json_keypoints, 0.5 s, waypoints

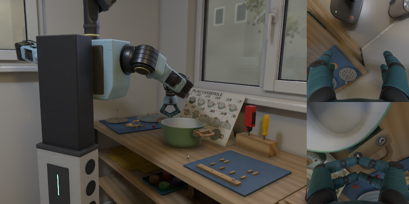R 575 -151 111, 0 0 -100, -41 91 0, 1, tips 19 -8 109, 19 9 109, -19 7 108, -19 -7 108. L 350 287 288, -1 0 -100, -30 95 0, 112, tips 19 66 131, 19 -66 131, -19 -66 131, -19 66 131. Base. Camera -799 -678 446, 89 42 -16, 42 -91 1
{"right": {"points": [575.4, -151.0, 230.5, 579.5, -160.2, 110.5, 571.0, -141.3, 110.5], "thumb": [18.6, -8.3, 108.9], "index": [18.6, 8.7, 108.9], "middle": [-18.6, 6.9, 108.1], "ring": [-18.6, -7.0, 108.1]}, "left": {"points": [350.4, 287.7, 408.3, 329.6, 350.2, 288.4, 369.5, 224.7, 288.3], "thumb": [18.6, 66.1, 131.0], "index": [18.6, -66.1, 131.0], "middle": [-18.6, -66.1, 131.0], "ring": [-18.6, 66.1, 131.0]}, "base": [0.0, 0.0, 0.000]}

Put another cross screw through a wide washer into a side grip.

{"right": {"points": [575.2, -150.6, 225.9, 579.1, -159.6, 105.9, 570.9, -141.3, 105.9], "thumb": [18.6, -6.9, 108.1], "index": [18.6, 6.1, 107.2], "middle": [-18.6, 6.5, 107.9], "ring": [-18.6, -6.6, 107.9]}, "left": {"points": [350.3, 287.6, 408.3, 329.5, 350.3, 288.4, 369.4, 224.8, 288.2]}, "base": [0.0, 0.2, 0.000]}
